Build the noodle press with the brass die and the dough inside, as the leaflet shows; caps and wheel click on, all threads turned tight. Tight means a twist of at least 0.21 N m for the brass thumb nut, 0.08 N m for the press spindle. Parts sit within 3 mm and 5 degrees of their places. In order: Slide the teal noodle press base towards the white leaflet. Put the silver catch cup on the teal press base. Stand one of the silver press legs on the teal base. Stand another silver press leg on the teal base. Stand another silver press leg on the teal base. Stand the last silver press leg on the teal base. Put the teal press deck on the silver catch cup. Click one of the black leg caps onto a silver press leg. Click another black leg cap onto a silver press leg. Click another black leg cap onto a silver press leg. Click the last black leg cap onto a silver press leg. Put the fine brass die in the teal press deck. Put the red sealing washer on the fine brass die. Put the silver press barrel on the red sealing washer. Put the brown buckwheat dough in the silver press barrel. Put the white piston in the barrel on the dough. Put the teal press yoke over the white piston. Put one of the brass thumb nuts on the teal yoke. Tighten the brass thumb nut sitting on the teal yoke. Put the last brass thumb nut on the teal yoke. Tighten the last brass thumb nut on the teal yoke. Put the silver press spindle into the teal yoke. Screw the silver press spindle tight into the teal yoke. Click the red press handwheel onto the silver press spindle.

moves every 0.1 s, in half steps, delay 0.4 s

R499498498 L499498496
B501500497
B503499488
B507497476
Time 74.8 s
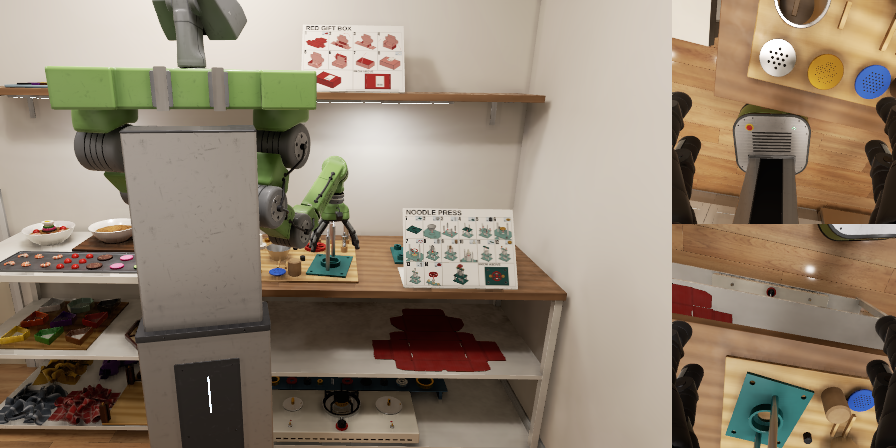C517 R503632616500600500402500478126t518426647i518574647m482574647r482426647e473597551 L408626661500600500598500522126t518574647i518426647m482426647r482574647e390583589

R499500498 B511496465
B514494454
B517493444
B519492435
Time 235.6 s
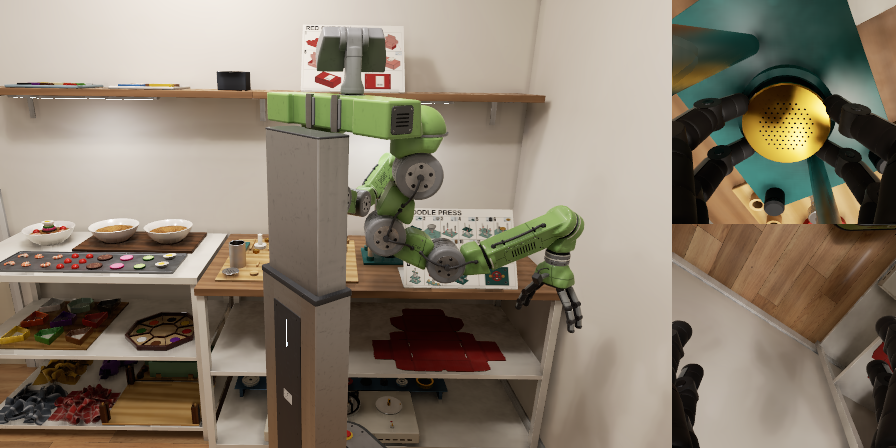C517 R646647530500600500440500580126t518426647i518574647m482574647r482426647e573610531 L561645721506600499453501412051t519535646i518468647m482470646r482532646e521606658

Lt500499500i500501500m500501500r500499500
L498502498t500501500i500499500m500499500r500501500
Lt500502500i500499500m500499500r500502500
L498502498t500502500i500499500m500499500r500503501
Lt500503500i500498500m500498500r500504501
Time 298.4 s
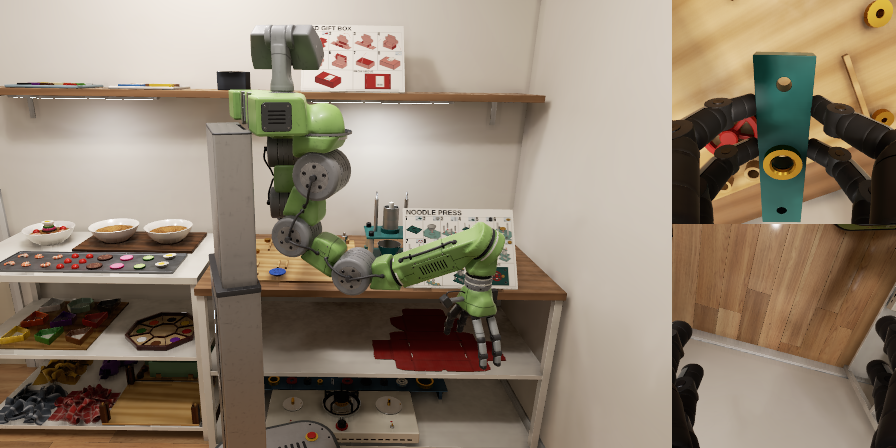C517 R584647492500600500468500595126t518426647i518574647m482574647r482426647e516611515 L459644729499600500415499552031t519523646i518476646m482476646r482523646e463599655

L601446515502528498500
L603446510502528498500
L604446508502528498500
L603448504502528500500
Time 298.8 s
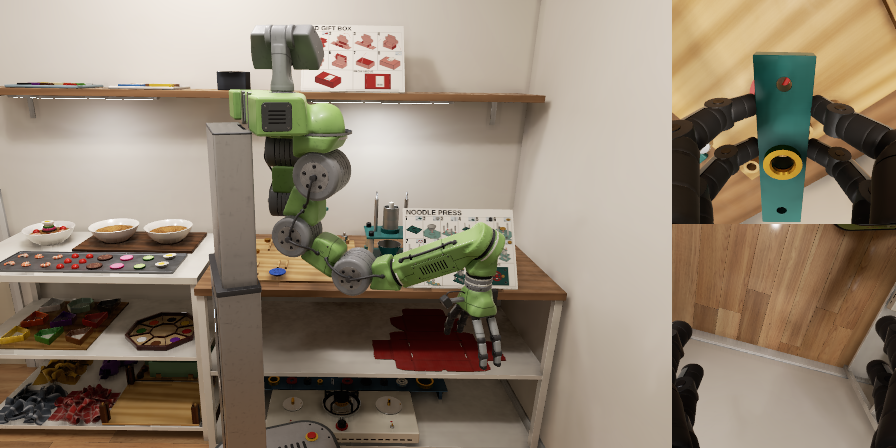C517 R584647492500600500468500595126t518426647i518574647m482574647r482426647e516611515 L478635733499600499425500566031t519523646i518476646m482476646r482523646e469593659

L602446500502530500500
L603446496500530498500
L604446490500532498500
L602448482502532498500
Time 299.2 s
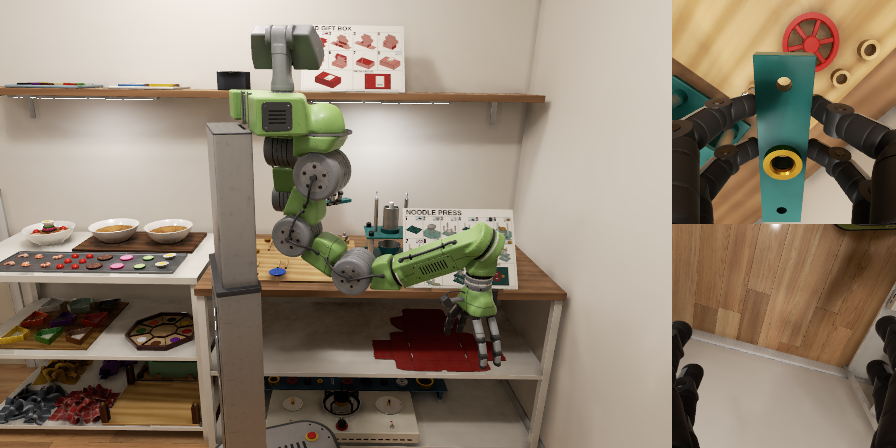C517 R584647492500600500468500595126t518426647i518574647m482574647r482426647e516611515 L500624736500600499440500580031t519523646i518476646m482476646r482523646e479584665

L600446472502532498500
L598448462502532498500
L594458451502534498500
L586472444500532498500
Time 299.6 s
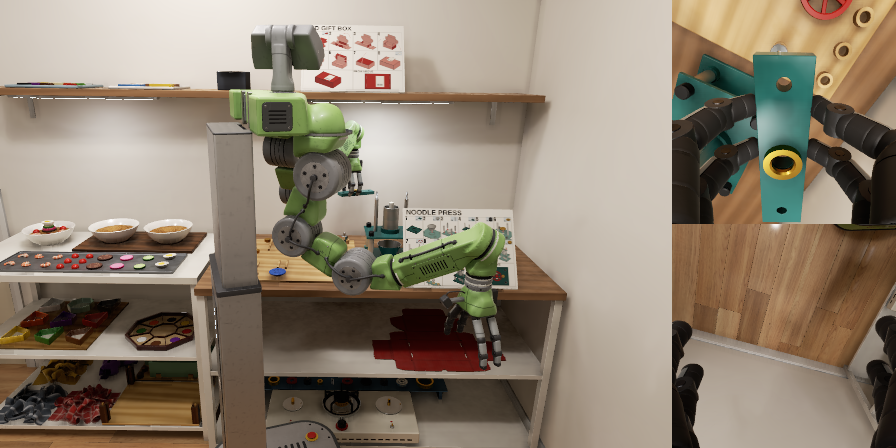C517 R584647492500600500468500595126t518426647i518574647m482574647r482426647e516611515 L525613735499600499462500593031t519523646i518476646m482476646r482523646e493571670

L570488446500528498500
L549500454502522498500
L525504472
hold
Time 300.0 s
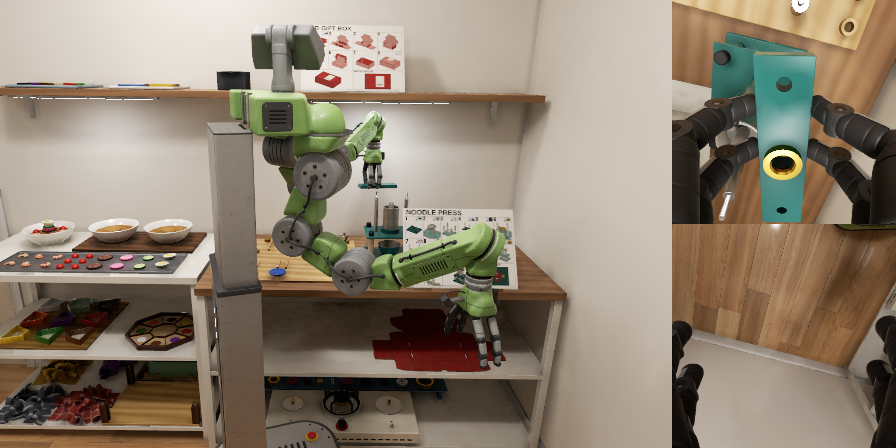C517 R584647492500600500468500595126t518426647i518574647m482574647r482426647e516611515 L546604727499600500485500599031t519523646i518476646m482476646r482523646e504564667

L498498498500500500500
hold
hold
L498498498499500496500
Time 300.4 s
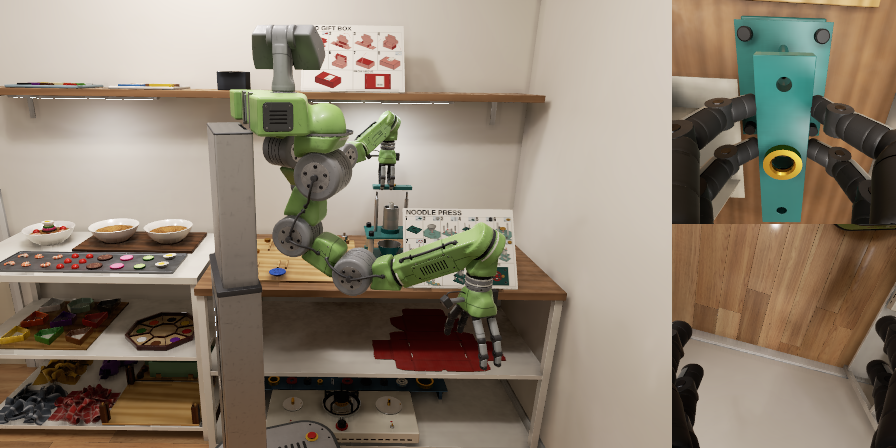C517 R584647492500600500468500595126t518426647i518574647m482574647r482426647e516611515 L555604719500600501498499600031t519523646i518476646m482476646r482523646e507565664

L495502497499502494500
L495508497
L496512499
L498516498
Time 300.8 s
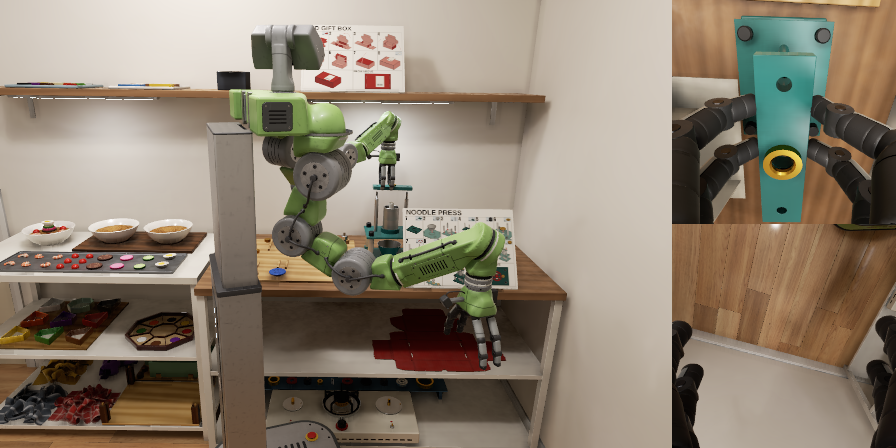C517 R584647492500600500468500595126t518426647i518574647m482574647r482426647e516611515 L555604720500600500498500600031t519523646i518476646m482476646r482523646e507565664

L498518498
L500522498
L497526497
L497528497
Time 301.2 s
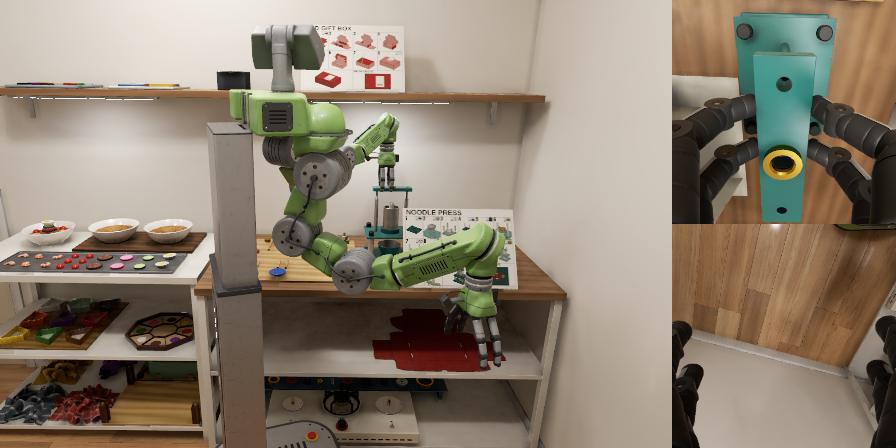C517 R584647492500600500468500595126t518426647i518574647m482574647r482426647e516611515 L555607720502600500499500600031t519523646i518476646m482476646r482523646e506568664

L498522498
L498512498
hold
hold
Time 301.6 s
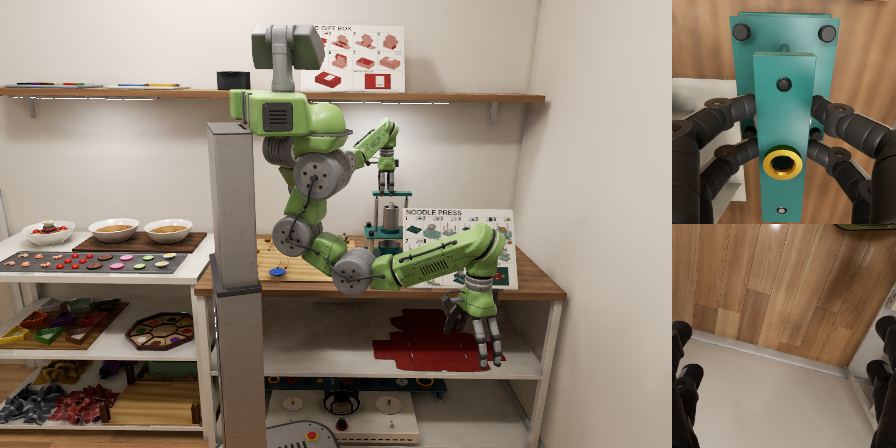C517 R584647492500600500468500595126t518426647i518574647m482574647r482426647e516611515 L555612720502600500499500600031t519523646i518476646m482476646r482523646e505573664

L498502498t500486495i500520493m500521493r500480493
Lt500499500i500501500m500501500r500499500
Lt500501500i500499500m500499500r500501500
Lt500501500i500499500m500499500r500501500
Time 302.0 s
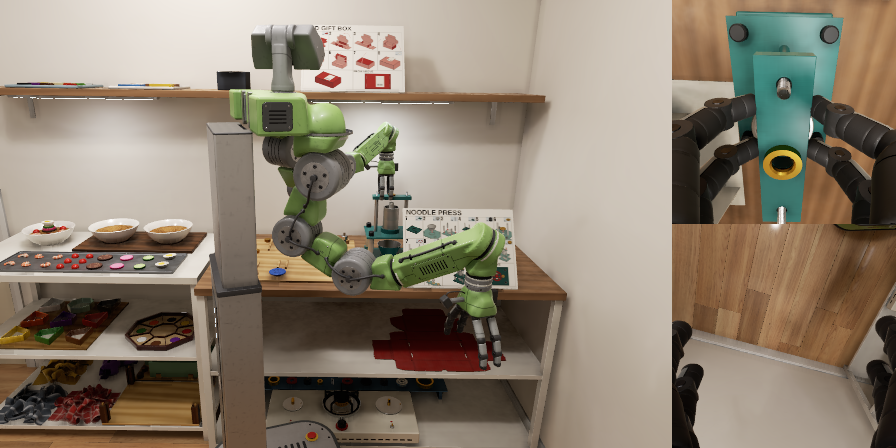C517 R584647492500600500468500595126t518426647i518574647m482574647r482426647e516611515 L555615720502600500499500600031t519523646i518476646m482476646r482523646e505574664

Lt500502500i500499500m500499500r500501500
Lt500502500i500498500m500498500r500502500
Lt500509500i500491500m500491500r500510500
Lt500512500i500488500m500488500r500513500
Li500491500m500490500r500511500
Lr500506500
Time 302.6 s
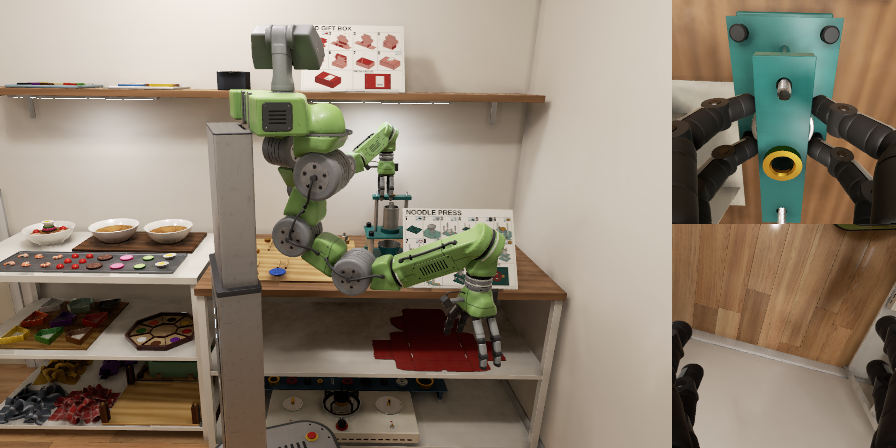C517 R584647492500600500468500595126t518426647i518574647m482574647r482426647e516611515 L555615720502600500499500600036t519526646i518473646m482473646r482526646e505574664

L499498496
hold
hold
L498498498
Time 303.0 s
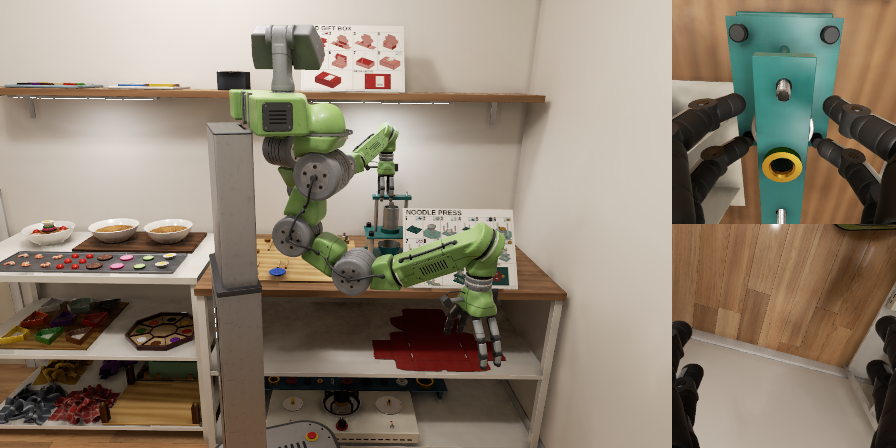C517 R584647492500600500468500595126t518426647i518574647m482574647r482426647e516611515 L555615720502600500499500600057t519536646i518463646m482463646r482537646e505574664

L496484501500496500500
L493460504500492500500
L486446511500482500500
L475448518500470500500
L466462522498462500500
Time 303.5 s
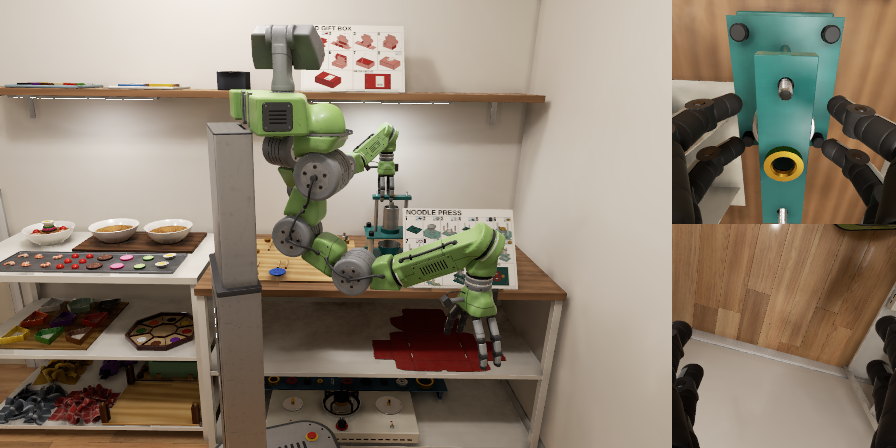C517 R584647492500600500468500595126t518426647i518574647m482574647r482426647e516611515 L555615720502600500499500600060t519538646i518462646m482462646r482538646e505574664

L462478525498460500500
L462490523500460502500
L460496521500460502500
L455504520500460500500
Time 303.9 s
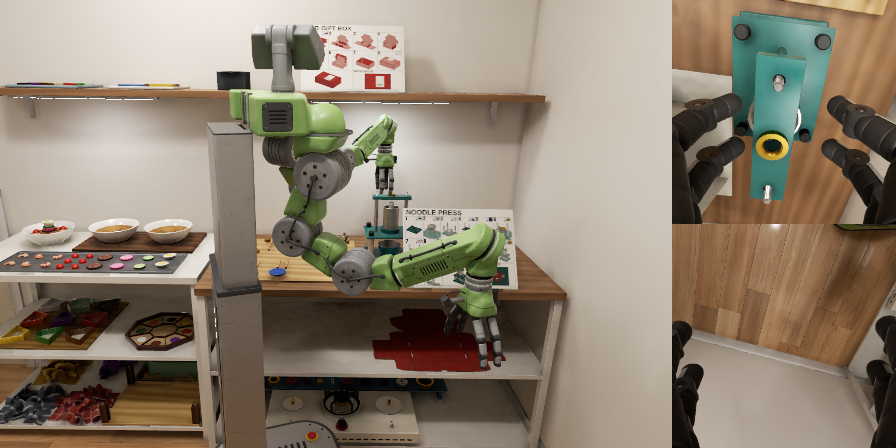C517 R584647492500600500468500595126t518426647i518574647m482574647r482426647e516611515 L552606722502600500486500599060t519538646i518462646m482462646r482538646e505568665

L453514518500460500500
L451522519500460500500
Re502502500 L449524517500460500500e477518505
L445528518498460502500e474514502
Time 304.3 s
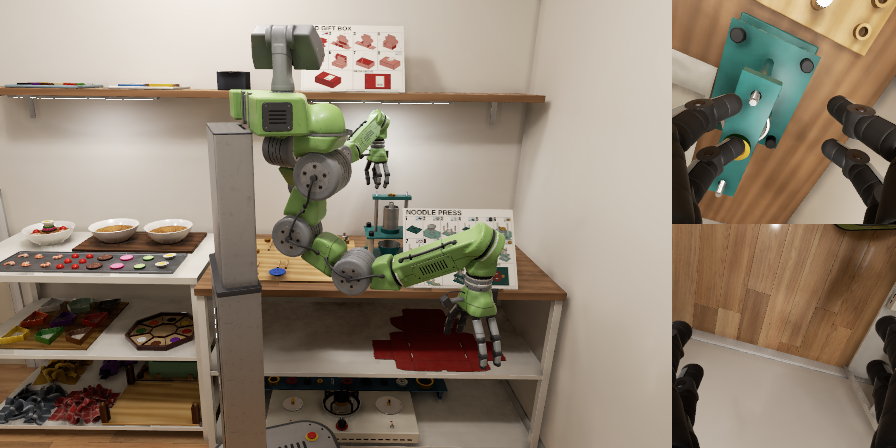C517 R584647492500600500468500595126t518426647i518574647m482574647r482426647e516611515 L544604728501600500454501589060t519538646i518462646m482462646r482538646e500568669

L444528516500460502500e474520502
L444530516500460500500e474526502
L442528515500458500500e472522502
L440528515500460500500e472522502
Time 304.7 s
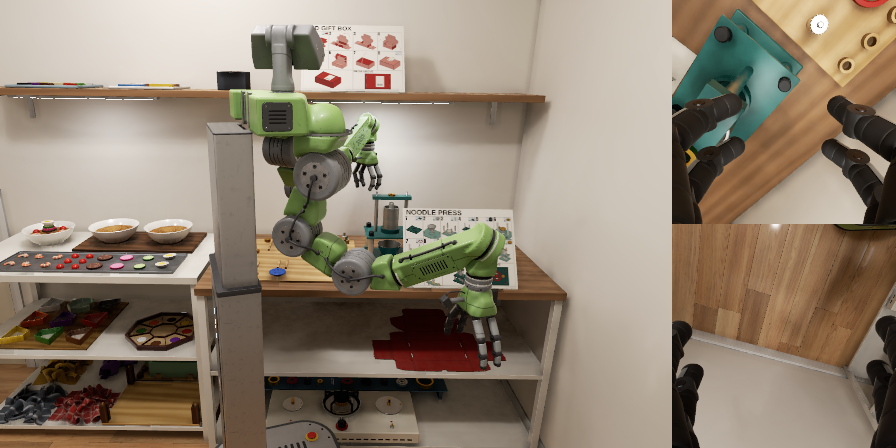C517 R584647492500600500468500595126t518426647i518574647m482574647r482426647e516611515 L533608732501600500431501572060t519538646i518462646m482462646r482538646e495572669

L437532514500460502500e471522500
L436532514500460500500e471520500
L436532514500460500500e469516501
L434532514500460500500e471518500
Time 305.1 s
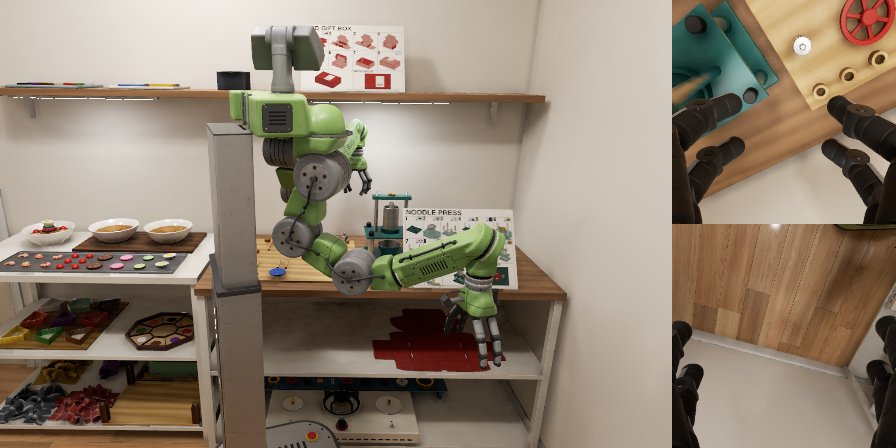C517 R584647492500600500468500595126t518426647i518574647m482574647r482426647e516611515 L522615736501600500412501548060t519538646i518462646m482462646r482538646e489577670

L433534513500460502500
L431534513500460502500
L431534511500460500500
L429534511500460500500
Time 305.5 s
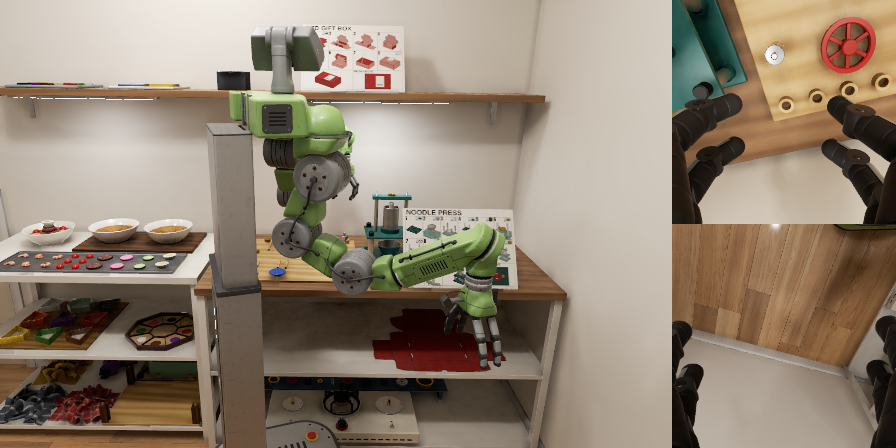C517 R584647492500600500468500595126t518426647i518574647m482574647r482426647e516612515 L508622739501600500402501521060t519538646i518462646m482462646r482538646e482581669

L429536511500460500500
L429534513500460502500
L429534511500460502500
L429534511500460500500
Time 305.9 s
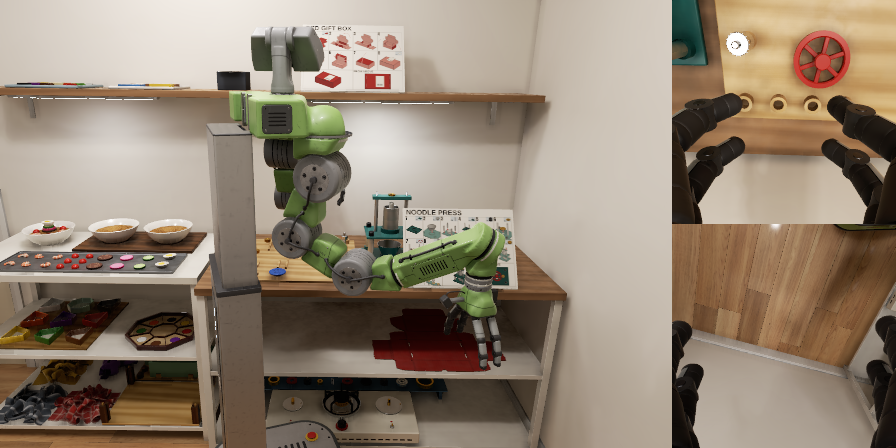C517 R584647492500600500468500595126t518426647i518574647m482574647r482426647e516612515 L496629742501600500400501495060t519538646i518462646m482462646r482538646e478586670

L427536512502460500500
L427534512502460502500
L429534511500460502500
L429534511500460500500
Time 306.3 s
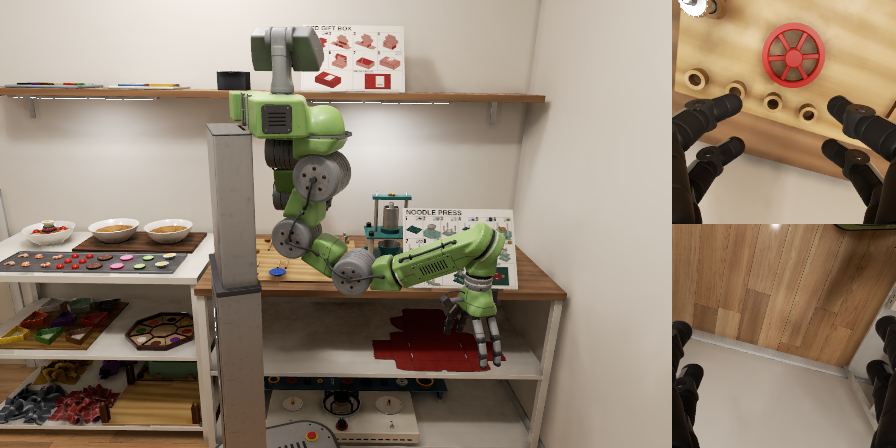C517 R584647492500600500468500595126t518426647i518574647m482574647r482426647e516612515 L479637745500600499407500463060t519538646i518462646m482462646r482538646e470594671

L429536511500460500500
L429534511502460502500
L429534511502460502500
L429534511502460500500
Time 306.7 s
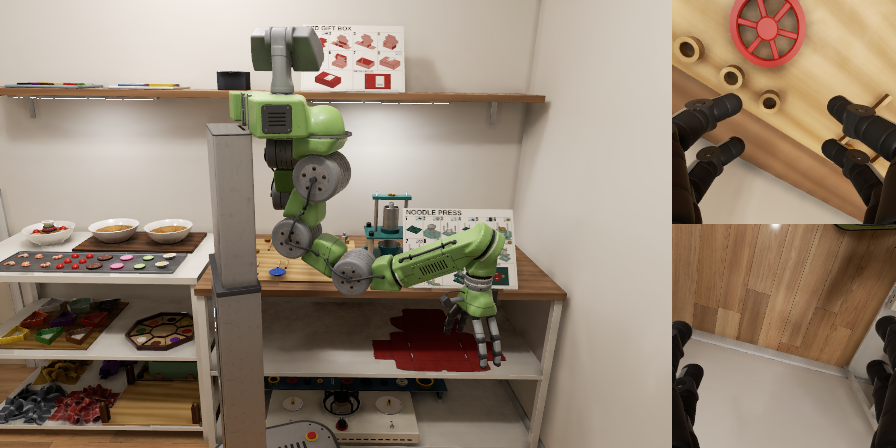C517 R584647492500600500468500595126t518426647i518574647m482574647r482426647e516612515 L464645748500600499422500437060t519538646i518462646m482462646r482538646e463598673

L431532513502460500500
L431532513500460500500
L433532513500460502500
L433532513502460502500
